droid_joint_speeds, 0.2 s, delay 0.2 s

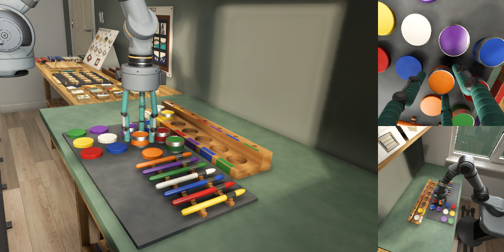R joints 10 -12 32 125 -6 27 26, 516 -18 842, -1 0 -100, 53 85 0, 62. Torso joints 737. Base. Camera 183 -732 1158, 54 77 -34, 83 -56 5

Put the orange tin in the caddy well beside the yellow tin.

[0.00, 0.00, 0.00, 0.00, 0.00, -0.01, 0.00, 0.83, 0.000, 0.000, 0.000, 0.00]
